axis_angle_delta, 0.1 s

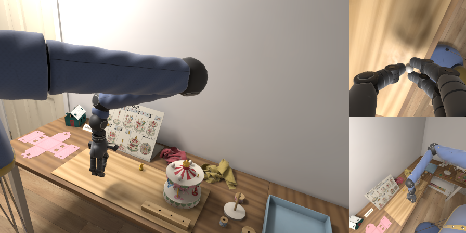R 521 -14 871, 0 0 -100, -84 -54 0, 5, tips 0 -15 177, 15 13 179, -15 11 178. Base. Camera 17 -803 1645, 71 54 -45, 65 -76 10

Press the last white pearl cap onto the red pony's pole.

position: 2.9 -4.0 3.9; rotation: -0.15 0.52 -0.84 1.2; gripper: 0.0; thumb: 0.0 0.6 -0.3; index: 0.0 -0.7 -0.3; middle: 0.0 -0.3 -0.1
base: 0.0 0.0 0.0
